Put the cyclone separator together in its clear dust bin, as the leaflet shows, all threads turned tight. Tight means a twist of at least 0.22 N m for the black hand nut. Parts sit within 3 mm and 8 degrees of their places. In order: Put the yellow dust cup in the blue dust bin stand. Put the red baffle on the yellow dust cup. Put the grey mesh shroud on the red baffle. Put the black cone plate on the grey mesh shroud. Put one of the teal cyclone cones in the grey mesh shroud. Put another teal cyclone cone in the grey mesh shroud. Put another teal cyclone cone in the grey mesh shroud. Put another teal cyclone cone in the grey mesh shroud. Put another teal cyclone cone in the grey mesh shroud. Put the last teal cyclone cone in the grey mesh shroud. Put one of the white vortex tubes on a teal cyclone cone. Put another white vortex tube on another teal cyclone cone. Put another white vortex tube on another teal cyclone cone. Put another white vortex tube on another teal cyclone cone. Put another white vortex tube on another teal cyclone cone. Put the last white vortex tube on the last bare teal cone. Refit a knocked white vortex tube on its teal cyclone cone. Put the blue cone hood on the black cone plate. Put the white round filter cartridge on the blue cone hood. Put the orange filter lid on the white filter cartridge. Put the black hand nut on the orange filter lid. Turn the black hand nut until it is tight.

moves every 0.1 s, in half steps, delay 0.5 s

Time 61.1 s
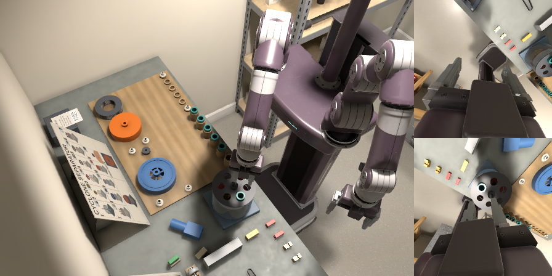C555 R531760394499600500403499525037e546663448 L604749356500600500410500544094e608639402

R485564589502514501500
R485562589500516500500
R485562589500518500500
R485562591499520502500
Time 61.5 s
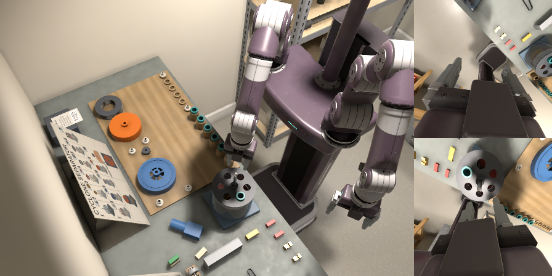C555 R528766411500600499405500533045e544656456 L604749356500600500410500544094e608639402

R485562589501520502500
R485562589502522501500
R487560583500524500500e444540500 Le500502500
R488548571500522500500e447536499 Le500504500
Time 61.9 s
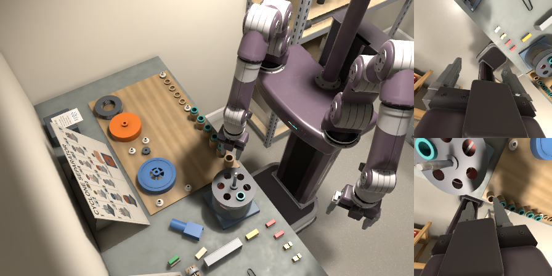C555 R524779430500600500410500543045e539659458 L604749356500600500410500544094e608639402

R492532547500516500500e464526505
R493516525499508502500e483516504
R498508514
hold
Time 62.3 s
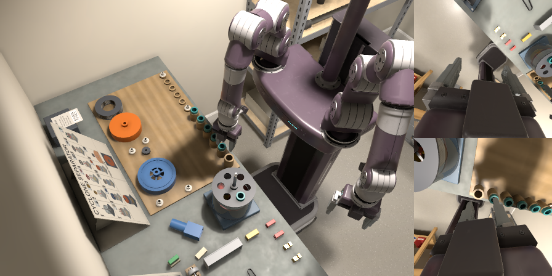C555 R521793448500600500418500557045e530665459 L604749356500600500410500544094e608639402

hold
hold
R499498502500502500500
hold
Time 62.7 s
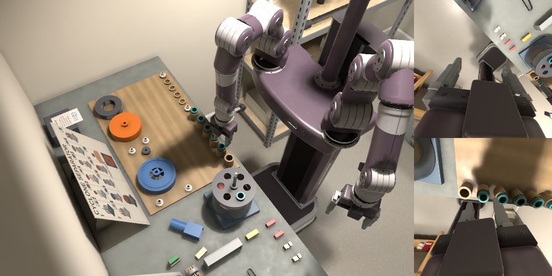C555 R519799457500600500424500565045e522671460 L604749356500600500410500544094e608640402

hold
R501518502
R501536502500498500500
R501546502
